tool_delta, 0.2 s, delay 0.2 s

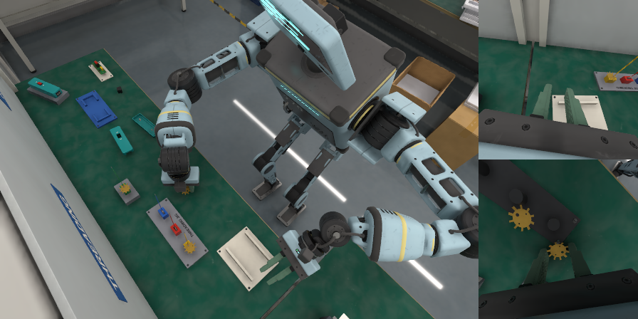R -133 889 430, 2 100 5, 100 -3 3, 35. L 122 780 138, -71 57 -41, -50 0 87, 24. Base. Camera 1702, 5 85 53, 100 -6 0

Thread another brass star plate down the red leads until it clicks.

R504501473501499479491 L500500500
